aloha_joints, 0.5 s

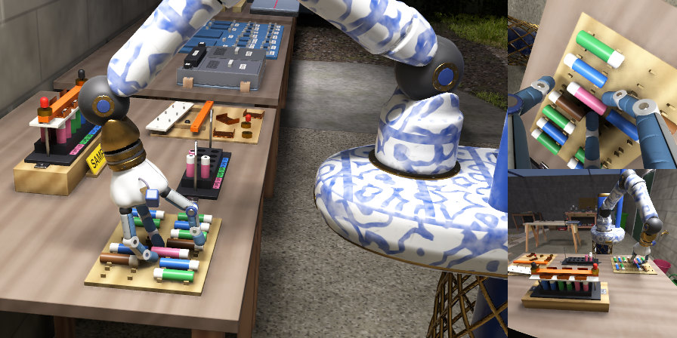R joints -22 52 -1 86 8 61 16, 470 193 27, -34 -1 -94, 94 1 -34, 54, tips 0 -62 147, 18 13 147, -18 10 147. Torso joints 591. Base. Camera 269 1100 557, 6 -92 -39, -99 -9 5
[-0.389, 0.906, -0.017, 1.501, 0.141, 1.064, 0.278, 0.38, 0.000, -0.062, 0.147, 0.018, 0.013, 0.147, -0.018, 0.010, 0.147, 0.591, 0.000, 0.000, 0.000]

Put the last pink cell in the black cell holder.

[-0.390, 0.906, -0.017, 1.500, 0.141, 1.065, 0.279, 0.09, 0.000, -0.036, 0.147, 0.005, 0.003, 0.146, 0.001, 0.000, 0.143, 0.591, 0.000, 0.000, 0.000]
